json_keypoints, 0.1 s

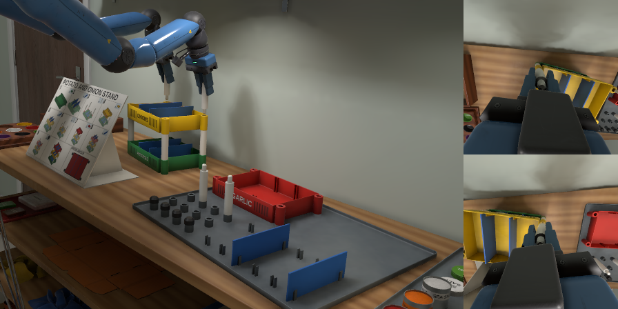R 755 -121 269, 32 3 -95, 11 -99 0, 21. L 804 143 269, 34 -5 -94, -10 -100 2, 23. Base. Camera -389 -1358 527, 69 67 -27, 70 -71 6
{"right": {"points": [716.7, -124.6, 382.5, 753.0, -100.6, 268.9, 757.5, -141.1, 269.0]}, "left": {"points": [763.4, 149.1, 381.8, 801.6, 121.6, 269.3, 805.8, 164.8, 268.5]}, "base": [0.0, 0.0, 0.000]}

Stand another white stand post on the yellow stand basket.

{"right": {"points": [715.4, -125.7, 383.4, 753.1, -111.9, 269.9, 755.3, -131.8, 270.0]}, "left": {"points": [762.2, 148.0, 382.8, 801.6, 132.3, 270.1, 803.5, 152.2, 269.8]}}
